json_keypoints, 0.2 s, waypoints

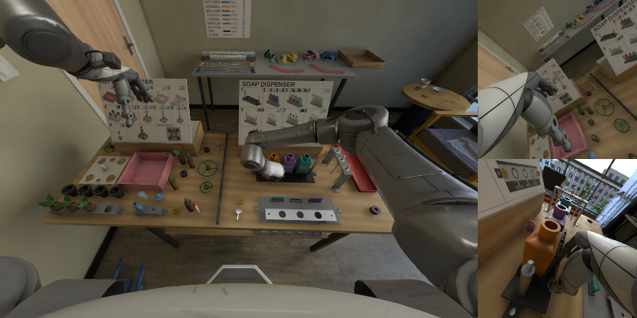R 564 -157 42, 21 -2 -98, -8 -100 0, 27, tips 14 20 134, 17 79 135, 7 48 68, -11 47 60. L 538 286 425, 0 0 -100, -100 0 0, 104, tips 9 10 133, 25 -112 135, 6 -113 135, -11 -113 131. Base. Head 0 50. Camera 133 2 688, 64 0 -77, 0 -100 0
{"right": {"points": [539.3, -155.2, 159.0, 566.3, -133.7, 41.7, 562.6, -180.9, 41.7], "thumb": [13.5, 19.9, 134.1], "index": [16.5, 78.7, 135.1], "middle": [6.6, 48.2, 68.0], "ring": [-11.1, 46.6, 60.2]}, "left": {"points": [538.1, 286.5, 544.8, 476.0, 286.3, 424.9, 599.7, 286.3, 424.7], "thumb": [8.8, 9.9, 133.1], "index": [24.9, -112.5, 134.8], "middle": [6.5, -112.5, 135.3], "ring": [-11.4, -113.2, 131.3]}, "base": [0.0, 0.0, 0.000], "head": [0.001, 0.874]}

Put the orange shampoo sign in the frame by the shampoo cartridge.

{"right": {"points": [539.4, -155.2, 159.1, 566.4, -133.5, 41.7, 562.6, -181.2, 41.8], "thumb": [13.6, 19.0, 134.1], "index": [16.5, 79.7, 135.0], "middle": [6.6, 48.1, 67.7]}, "left": {"points": [538.1, 286.3, 544.8, 476.0, 286.2, 425.0, 599.7, 286.2, 424.7]}, "base": [0.0, -0.1, 0.000], "head": [0.002, 0.873]}
